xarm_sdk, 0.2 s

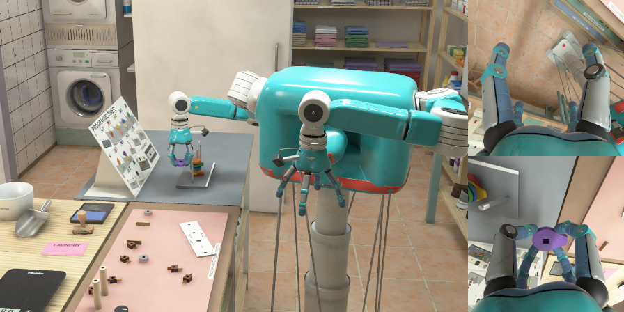R -115 -566 142, 1 0 -100, 95 -31 1, 38, tips 0 -26 123, 26 0 122, 0 25 123, -25 0 122. L 418 23 330, 0 0 -100, 0 -100 0, 126, tips 0 73 123, 73 0 123, 0 -73 123, -73 0 123. Base. Camera 1638 296 902, -87 -33 -35, -35 94 0
right.set_servo_cartesian([-115.2, -565.5, 142.4, 179.4, 0.1, 72.0])
right.set_gripper_position(254)
right.move_thumb(0.0, -26.1, 122.7)
right.move_index(26.2, 0.0, 122.4)
right.move_middle(0.0, 25.0, 122.7)
right.move_ring(-25.1, 0.0, 122.1)
left.set_servo_cartesian([418.1, 23.5, 329.6, -180.0, 0.1, 0.0])
left.set_gripper_position(850)
left.move_thumb(0.0, 72.7, 123.1)
left.move_index(72.8, 0.0, 123.1)
left.move_middle(0.0, -72.8, 123.1)
left.move_ring(-72.8, 0.0, 123.1)
base.move(0.0, 0.0, 0.0)

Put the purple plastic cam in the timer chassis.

right.set_servo_cartesian([-178.5, -573.1, 146.9, 180.0, 0.5, 66.0])
right.set_gripper_position(156)
right.move_thumb(0.0, -20.4, 120.7)
right.move_index(16.7, 0.0, 119.2)
right.move_middle(0.0, 15.5, 119.6)
right.move_ring(-16.8, 0.0, 119.2)
left.set_servo_cartesian([418.1, 23.7, 329.7, -180.0, 0.0, 0.0])
base.move(0.0, -0.1, 0.0)
